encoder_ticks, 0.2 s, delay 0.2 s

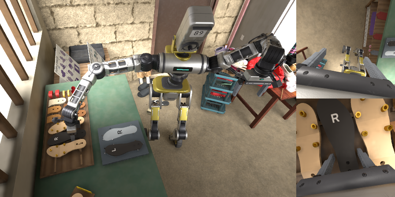R joints 72 80 -93 59 -89 66 55, 369 -662 810, 4 -14 -99, -97 -26 0, 67. L joints 154 33 -130 80 138 -103 33, 412 231 1230, 0 0 -100, 0 -100 0, 110. Torso joints 377. Base. Camera 983 -289 1787, -69 7 -72, 4 100 6
2871,2961,988,2722,1038,2800,2677,67,3804,2424,568,2955,3622,873,2426,110,377,0,0,2048

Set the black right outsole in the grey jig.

2871,2961,988,2722,1038,2800,2677,47,3804,2424,568,2955,3622,873,2426,110,377,0,0,2048
